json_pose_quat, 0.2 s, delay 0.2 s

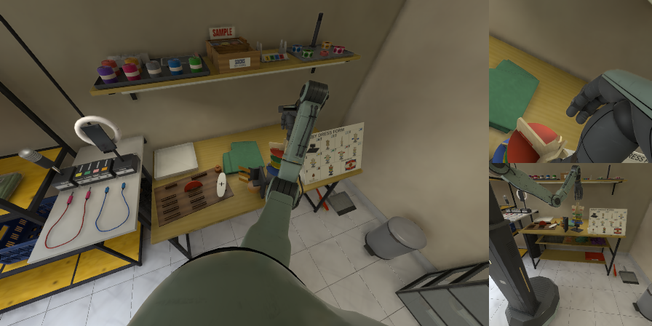R 692 -333 1187, -4 1 -100, 99 -15 -4, 67, tips 20 13 149, 27 100 150, 6 100 150, -16 101 146. Base. Head -11 48. Camera 107 -15 1663, 66 -13 -74, -19 -98 0
{"arm": {"position": [0.692, -0.333, 1.187], "rotation": [0.015, -0.759, -0.650, 0.014], "gripper": 0.067, "thumb": [0.020, 0.013, 0.149], "index": [0.027, 0.100, 0.150], "middle": [0.006, 0.100, 0.150], "ring": [-0.016, 0.101, 0.146]}, "base": [0.000, 0.000, 0.000], "head": [-0.191, 0.835]}

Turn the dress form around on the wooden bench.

{"arm": {"position": [0.685, -0.331, 1.183], "rotation": [0.010, -0.658, -0.753, 0.005], "gripper": 0.068, "ring": [-0.016, 0.100, 0.146]}}
